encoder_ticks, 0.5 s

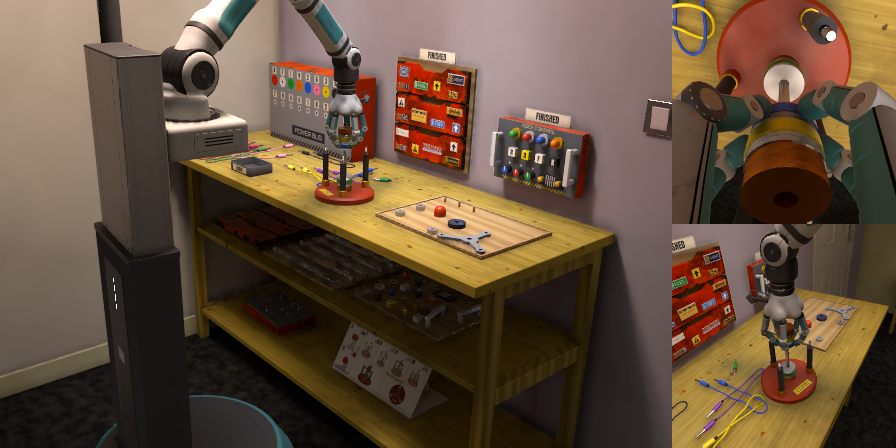R joints -15 40 95 0 44 143, 612 149 176, 0 0 -100, -61 -79 0, 42, tips 0 -28 146, 28 -9 146, 17 24 147, -18 25 146, -28 -9 146. Torso joints 837. Base. Camera -574 -1649 704, 51 79 -35, 84 -54 1
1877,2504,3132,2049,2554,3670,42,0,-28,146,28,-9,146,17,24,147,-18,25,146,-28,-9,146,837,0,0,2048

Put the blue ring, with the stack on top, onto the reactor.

1876,2524,3129,2049,2536,3671,28,0,-19,143,18,-4,142,10,12,141,-9,16,141,-17,-7,141,837,0,0,2048
